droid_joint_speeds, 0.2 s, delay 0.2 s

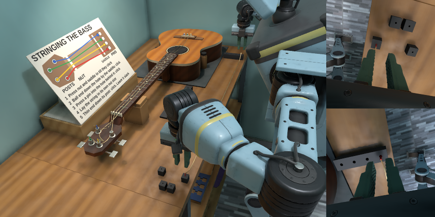R joints 139 101 -105 131 -93 97 119, 318 -469 67, -1 -5 -100, -100 0 1, 18. L joints 121 98 -87 134 -89 93 126, 325 433 79, 1 2 -100, 100 0 1, 20. Torso joints 364. Base. Camera 114 939 676, 37 -72 -59, -91 -40 -8

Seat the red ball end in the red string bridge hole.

[0.00, 0.00, 0.00, 0.00, 0.00, 0.00, 0.00, 0.84, -0.02, 0.00, -0.01, 0.01, -0.02, -0.03, 0.01, 0.82, 0.000, 0.000, 0.000, 0.00]
